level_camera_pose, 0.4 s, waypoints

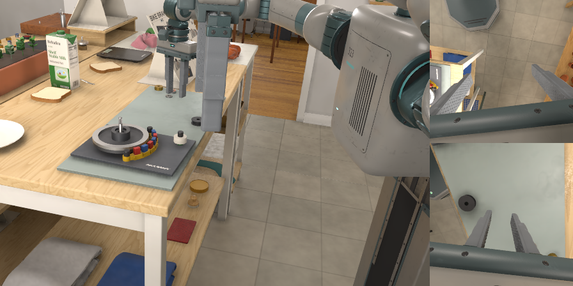R -91 473 1281, 0 100 -1, -83 1 56, 42. L 4 212 545, 0 100 0, 9 0 -100, 128. Base. Camera 565, 3 45 89, 100 -7 0
R477618570500600499417501556042 L501553386500600500509500400128 B500500500

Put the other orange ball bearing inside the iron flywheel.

R471621612500600500420500560042
